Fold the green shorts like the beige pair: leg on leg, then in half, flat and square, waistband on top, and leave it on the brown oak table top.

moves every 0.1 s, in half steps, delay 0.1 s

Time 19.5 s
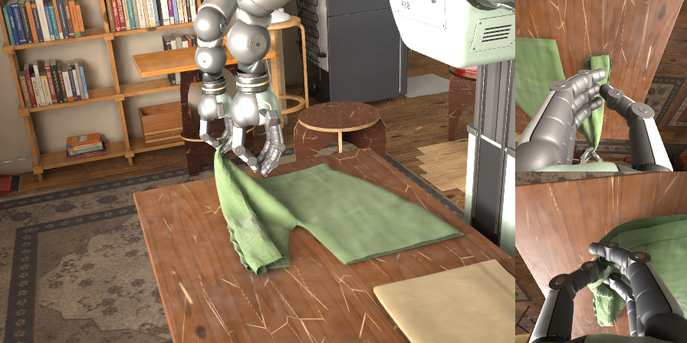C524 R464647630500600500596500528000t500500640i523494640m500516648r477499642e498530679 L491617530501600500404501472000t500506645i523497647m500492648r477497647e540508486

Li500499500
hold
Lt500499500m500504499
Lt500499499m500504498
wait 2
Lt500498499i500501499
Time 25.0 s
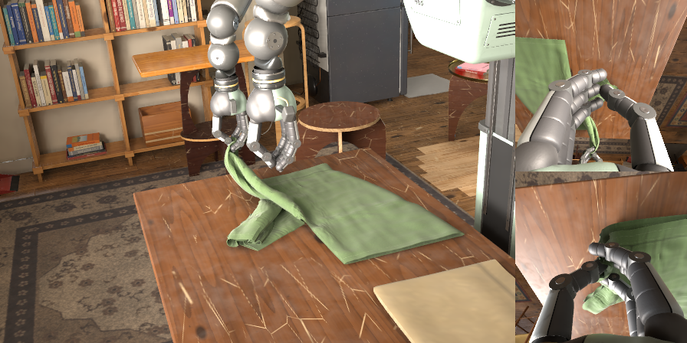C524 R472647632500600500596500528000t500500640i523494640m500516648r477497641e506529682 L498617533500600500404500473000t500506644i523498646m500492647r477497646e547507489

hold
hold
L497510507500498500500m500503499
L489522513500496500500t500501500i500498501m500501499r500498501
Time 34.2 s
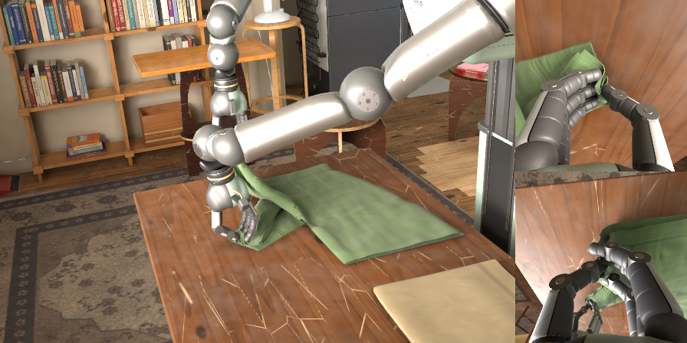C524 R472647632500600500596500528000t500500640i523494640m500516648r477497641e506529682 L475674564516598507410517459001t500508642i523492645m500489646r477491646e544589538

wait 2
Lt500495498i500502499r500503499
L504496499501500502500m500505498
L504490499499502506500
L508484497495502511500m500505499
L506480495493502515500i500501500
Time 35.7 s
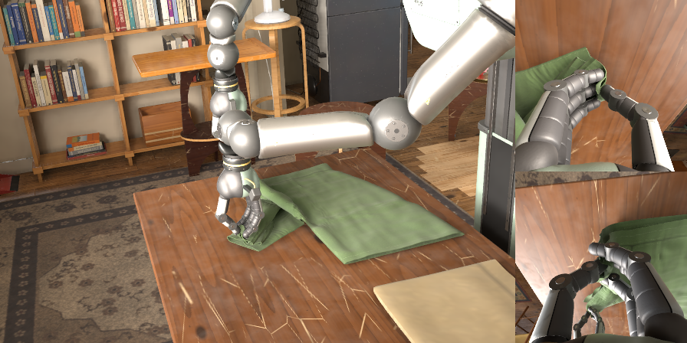C524 R472647632500600500596500528000t500500640i523494640m500516648r477497641e506529682 L476669560495600498408495462000t500507643i523494645m500489647r477493645e556604535

hold
hold
Le486486491
Le473472483
Le466464477
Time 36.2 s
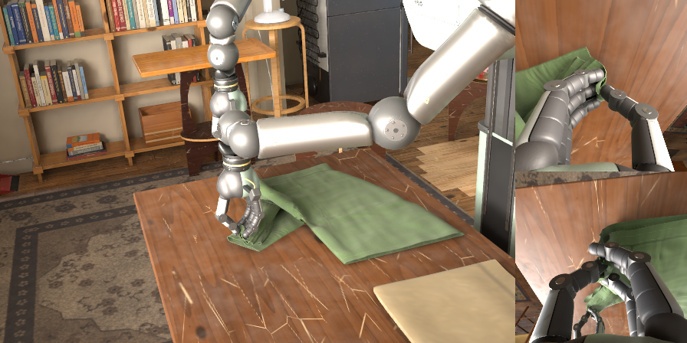C524 R472647632500600500596500528000t500500640i523494640m500516648r477497641e506529682 L476669561495600498408495462000t500507643i523494645m500489647r477493645e555603535

L503498498500500500500e465462476
Le465460476
Le468462479
Le469460481
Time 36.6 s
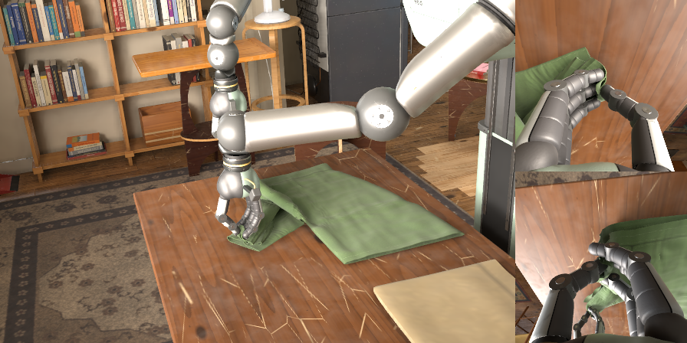C524 R472647632500600500596500528000t500500640i523494640m500516648r477497641e506529682 L476669561495600498408494462000t500507643i523494645m500489647r477493645e549596530

Le473462483
L503496498e475462486
Le476462488
L503498498500500500500e476460490
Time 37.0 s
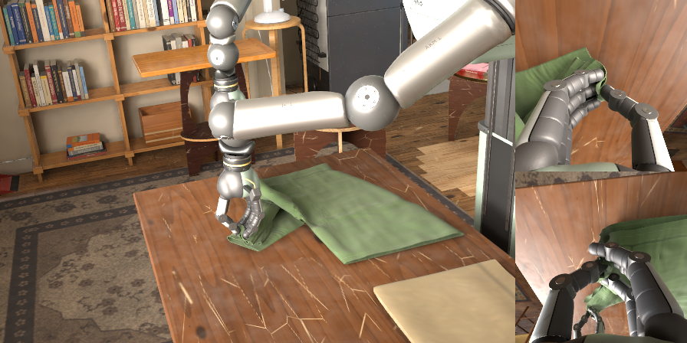C524 R472647632500600500596500528000t500500640i523494640m500516648r477497641e506529682 L476669561495600498408494462000t500507643i523494645m500489647r477493645e544589525

Le477462492
L502496496e479462495
Le480462497
Le480460500
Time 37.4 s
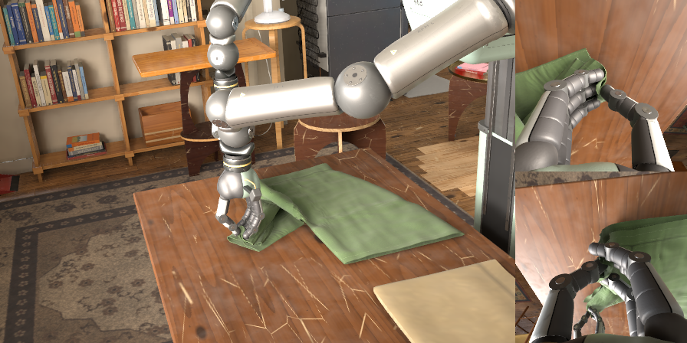C524 R472647632500600500596500528000t500500640i523494640m500516648r477497641e506529682 L476669560495600498408494462000t500507643i523494645m500489647r477493645e539581523

Le481462501
Le482460503
Le484460504
Le485458506
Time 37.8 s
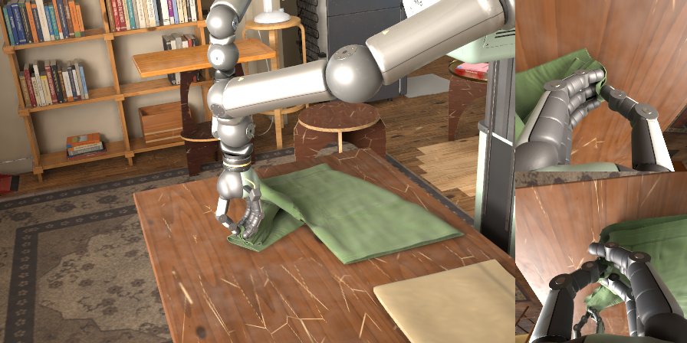C524 R472647632500600500596500528000t500500640i523494640m500516648r477497641e506529682 L476669561495600498408495462000t500507643i523494645m500489647r477493645e535573521

L503498498e485462511
Le484460516
Le487460517
L502496499e488460518
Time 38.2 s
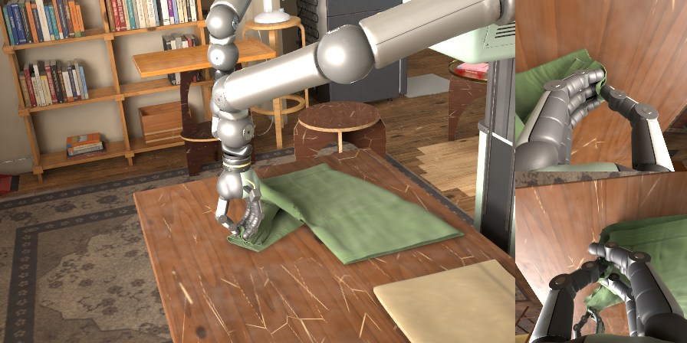C524 R472647632500600500596500528000t500500640i523494640m500516648r477497641e506529682 L476669561495600498408495462000t500507643i523494645m500489647r477493645e532564522

Le492470516
L503498498
hold
hold
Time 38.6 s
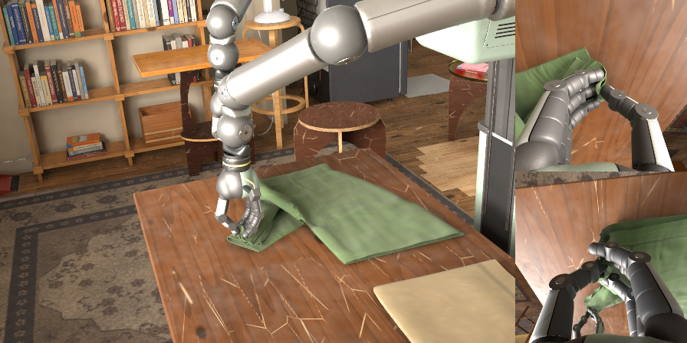C524 R472647633500600500596500528000t500500640i523494640m500516648r477497641e506529682 L476669561495600498408495462000t500507643i523494645m500489647r477493645e530557524

hold
L503496498
R504496499 L506484488
R507492500500500503500e502510506 L511472477500500503500
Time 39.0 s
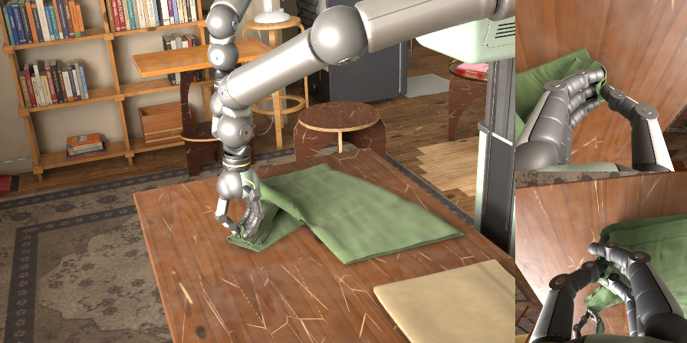C524 R472647632500600500596500528000t500500640i523494640m500516648r477497641e506529682 L476668560495600498408495462000t500507643i523494645m500489647r477493645e530557524

R509490499e505510514 L515464469500502503500
R510490500500500503500e506512515 L518460467500502503500
R508490501498500504500e508508519 L520456466500502503500
R511490502498500504500e508512519 L522454465
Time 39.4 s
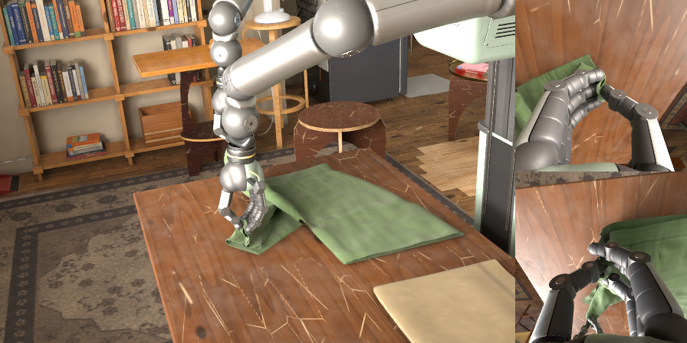C524 R473645633498600499596502528000t500500640i523494640m500516648r477497641e507531685 L479661554493600498407493463000t500507643i523494645m500489647r477493645e531551514

R511488502499500506500t500517489e508508514 L524452465498502501500
R514488502499500506500e508508514 L527448466498502504500
R514488502499500506500e509510516 L529446465498502504500
R514488502i500499500m500475490r500496499e508510514 L530444466500502503500
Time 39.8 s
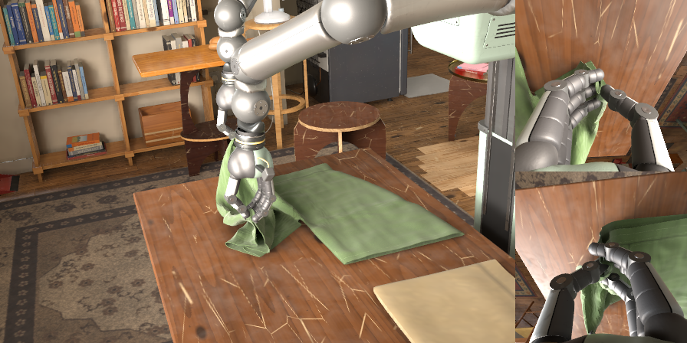C524 R475643633495600498596506528000t500501640i523494640m500517648r477496641e509532689 L483650547490599497407490464000t500507643i523494645m500489647r477493645e533543502

R515490504498500504500e511512519 L535444470500502503500r500501500
R517486503499500506500e512508521 L535442473500504503500
R518488504499500506500i500499500r500496498 L539444475498504501500
R517488503499500506500t500517489 L540444476497502502500e523460466
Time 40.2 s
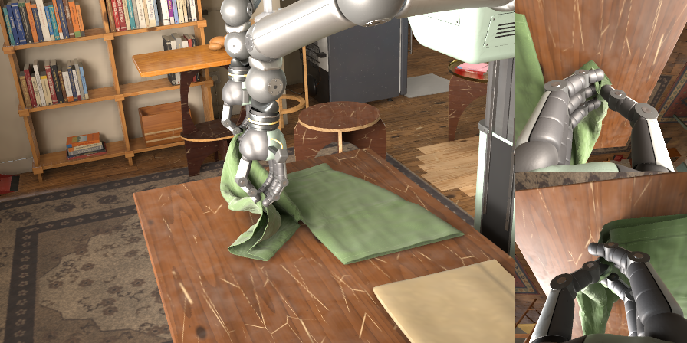C524 R478641634491600497596509528000t500502640i523494640m500517648r477496642e512534694 L490638540488599496407487467000t500507643i523494645m500489647r477494645e538535491

R517490503499500506500 L540446481498502504500e522460472
R518490504499500506500t500517488m500474490 L543448484500502503500
R518490504499500506500 L543448488500502503500
R520490503499500506500t500517488i500499500 L545448490500502503500
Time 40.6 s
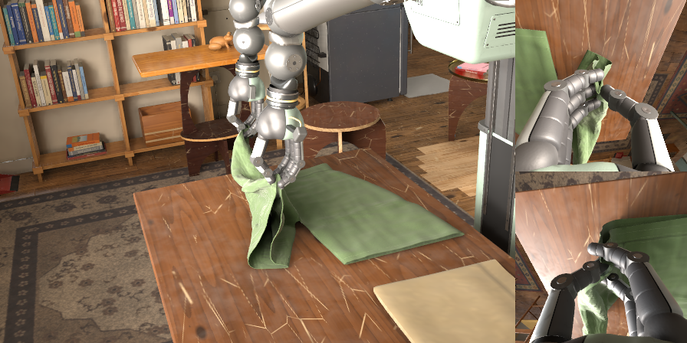C524 R481639635487599496595513528000t500502640i523493640m500517649r477495642e515534698 L498626537485599496406484469000t500507643i523494645m500489647r477494645e544526484

R520490503498500504500r500496498 L544452493500502503500
R518492504498500504500 L544454496498502501500e520458490
R518492504499500506500 L544456500498502501500e519446499
R518492504t500518488 L543460501500502503500e519456499
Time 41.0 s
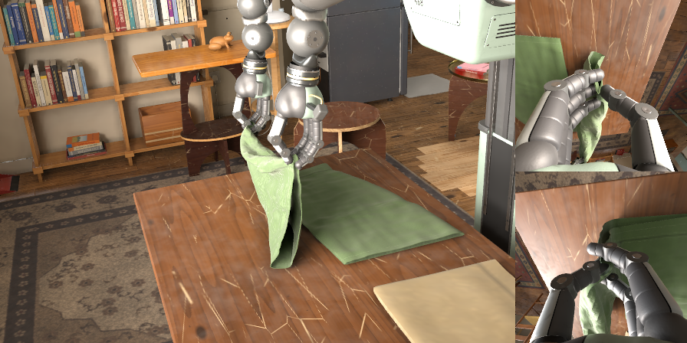C524 R485638636484599495595517528000t500502640i523492640m500517649r477495641e518534702 L507616535482598495406482470000t500507643i523494645m500489647r477494645e549519479

R518494504498500504500 L540466504500502503500e516468496
R515494504 L537468503498502501500i500501500e514464502
R514494502500500503500 L534470503498502501500e515458507
R511494502500500503500m500473489r500496498 L530474503e514466505
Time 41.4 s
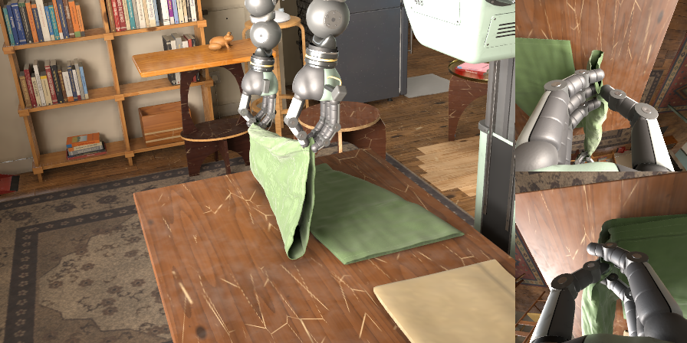C524 R488636637481598494594520527000t500502640i523492640m500517649r477495641e521534705 L515609536480598494406480472000t500507643i523495645m500489647r477494645e553509478

R508496501 L518486502
L507494500500500500500
Lr500501500
hold
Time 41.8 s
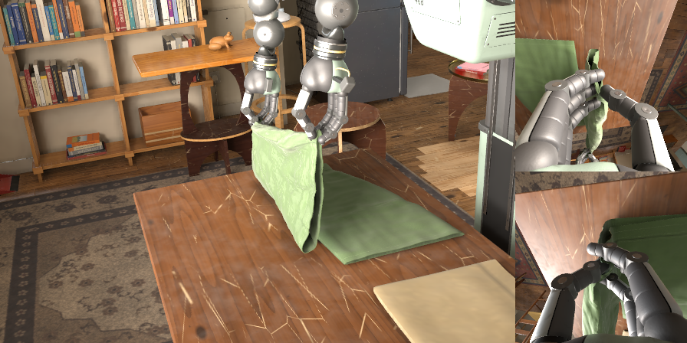C524 R489636637480598494594521527000t500502640i523492640m500517649r477494641e522534706 L518606537480598494406479472000t500507643i523495645m500489647r477494645e555505479

Lt500495499
hold
Lt500495498
Lt500495498i500501500m500507497r500502499
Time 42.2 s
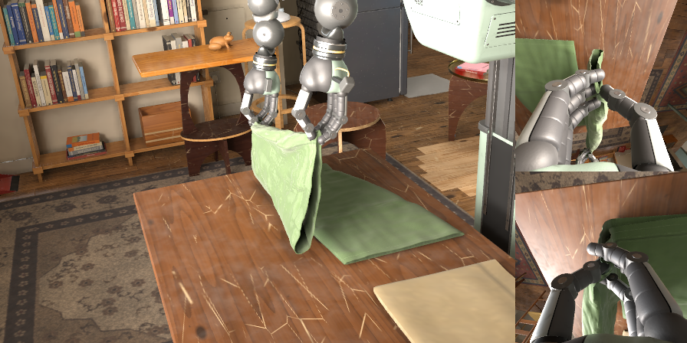C524 R489636637480598494594521527000t500502640i523492640m500517649r477494641e522534705 L518606537480598494406479472000t500507643i523495645m500489647r477494645e555505479

Lm500508497
hold
hold
hold
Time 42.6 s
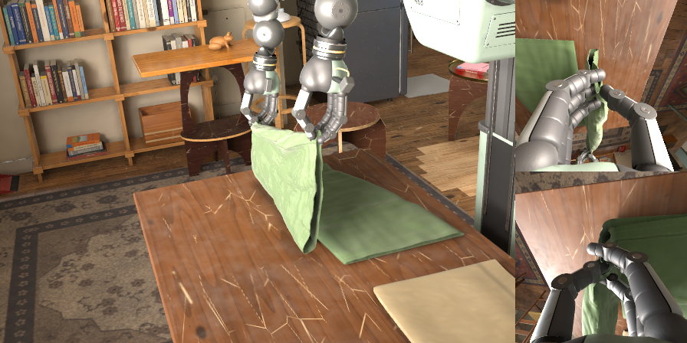C524 R489636637480598494594521527000t500502640i523492640m500517649r477494641e522534706 L518606537480598494406479472000t500506643i523496645m500488647r477494645e555505479

hold
hold
hold
hold
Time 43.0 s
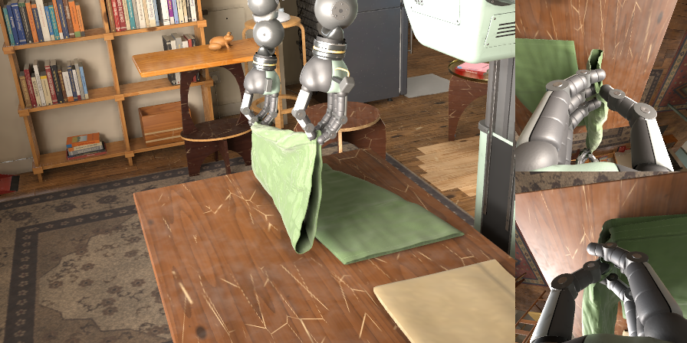C524 R489636637480598494594521527000t500502640i523492640m500517649r477494641e522534706 L518606537480598494406479472000t500506643i523496645m500488647r477494645e555505479

hold
hold
hold
hold
hold
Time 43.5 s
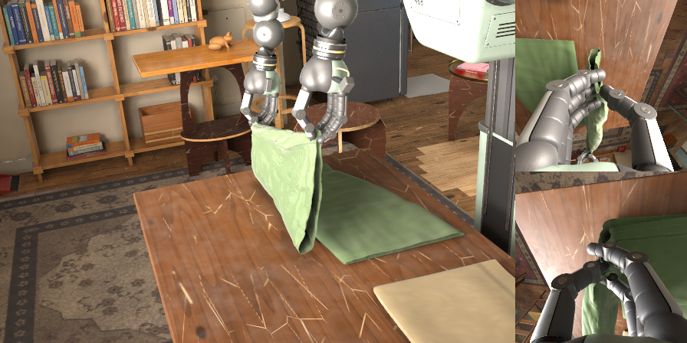C524 R489636637480598494594521527000t500502640i523492640m500517649r477494641e522534706 L518606537480598494406479472000t500506643i523496645m500488647r477494645e555505479

hold
hold
hold
hold
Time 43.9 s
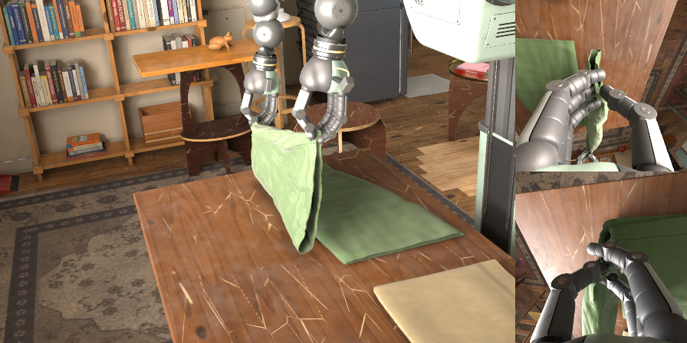C524 R489636637480598494594521527000t500502640i523492640m500517649r477494641e522534706 L518606537480598494406479472000t500506643i523496645m500488647r477494645e555505479

hold
hold
R502498499
R499498498 L500498497 B498500500
R496498498 L496498495 B497500500
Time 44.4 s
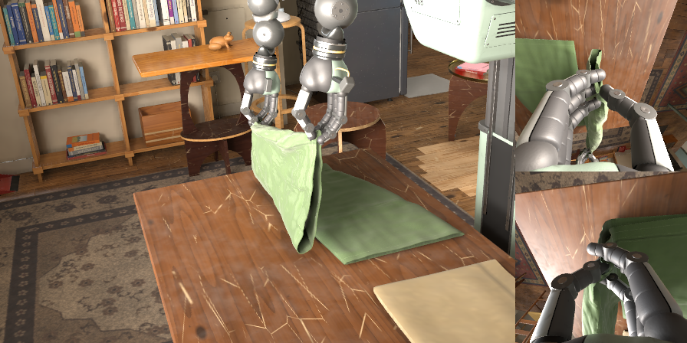C524 R488636637480598494594521527000t500502640i523492640m500517649r477494641e522534705 L518606537480598494406479472000t500506643i523496645m500488647r477494645e555505479

R495498496 L495498496 B495500500
R493498497 L493498497 B494500500
R490498497 L492498496 B493500500
R489496495 L488498494 B493500500
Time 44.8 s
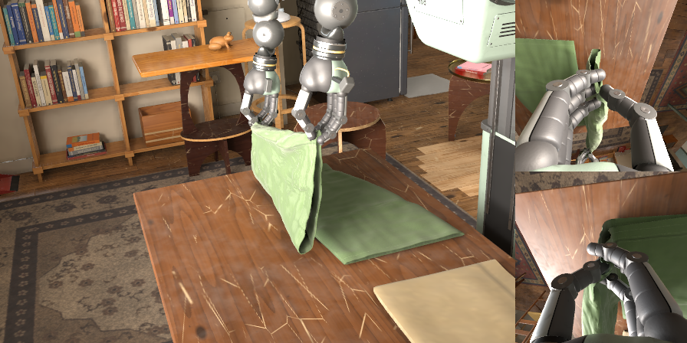C524 R489636637480598494594520528000t500502640i523492640m500517649r477494641e523534705 L518606537480598494406479472000t500506643i523496645m500488647r477494645e557505479

R485498493 L485498493 B492500500
R483498493 L484498492 B490500500
R481498494 L483498493 B489500500
R484496494 L483498493 B488500500
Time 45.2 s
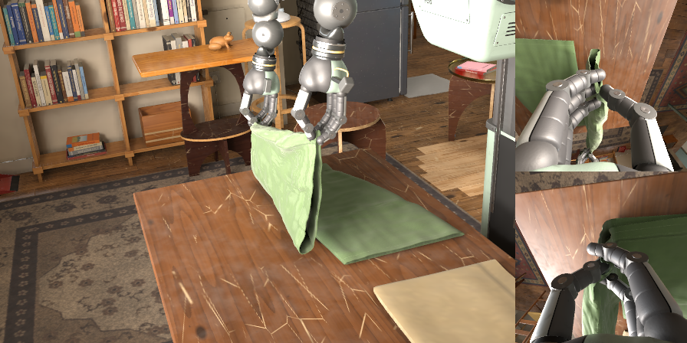C524 R488636637481598494594520527000t500502640i523492640m500517649r477494641e524534704 L518606537480598494406479472000t500506643i523496645m500488647r477494645e560506480

R481496494 L483498493 B488500500
R477498492 L479498491 B487500499
R474498491 L476498490 B486500499
R474498491 L473498490 B485500500
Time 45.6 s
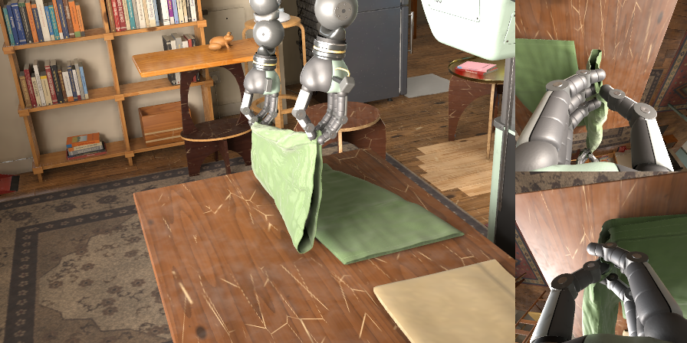C524 R489636637480598494594520527000t500502640i523492640m500517649r477494641e528534703 L518606537480598494406479472000t500506643i523496645m500488647r477494645e564506482

R475498493 L474496491 B485500500
R474498491 L474496491 B484500500
R473496490 L474498491 B484500500
R470496489e484494477 L471500491e493500510 B483500500
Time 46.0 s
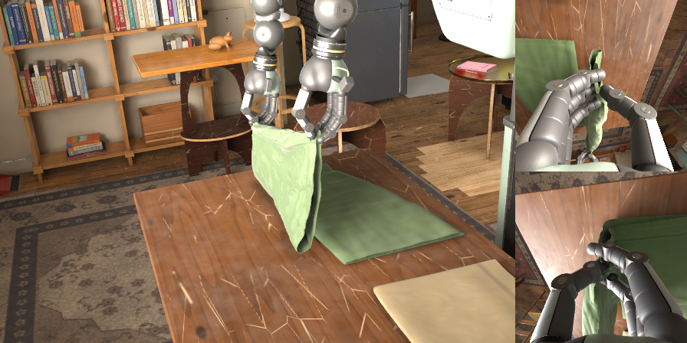C524 R489636637481598494594520527000t500502640i523492640m500517649r477494641e532534702 L518606537480598494406479472000t500506643i523496645m500488647r477494645e570507484

R471496491e485496479 L473498490 B483500500
R469498491e484494474 L470498489 B483500500
R471498491e484498474 L470498489 B483500500
R471498491 L470498489 B483500499
